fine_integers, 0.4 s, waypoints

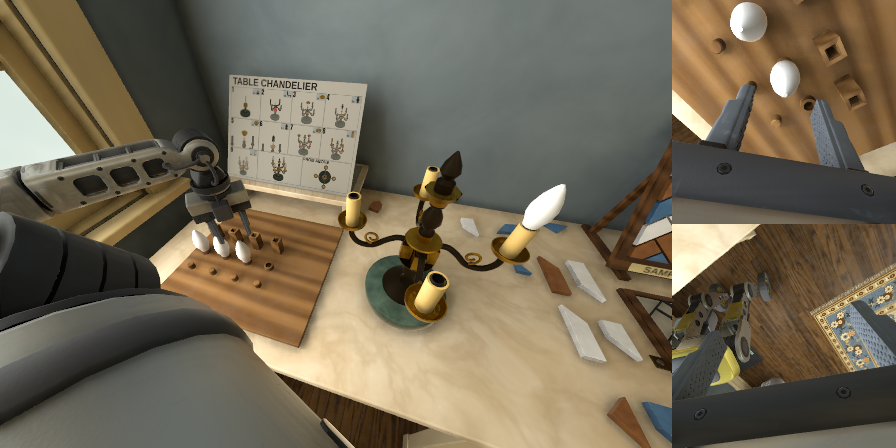R 250 -390 441, 0 0 -100, 0 -100 0, 110. L 260 465 125, 0 0 -100, 91 -42 0, 51. Base. Head 36 44. Camera 106 49 510, 58 43 -69, 59 -80 0
25027,-38985,44093,-31414,29,-21,11000,26036,46467,12518,26433,16919,-66,5096,0,0,0,6365,7618

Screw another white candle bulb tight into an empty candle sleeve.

25032,-38988,44092,-31414,30,-19,11000,26210,46401,3954,26479,16853,63,5096,2,0,0,6358,7619
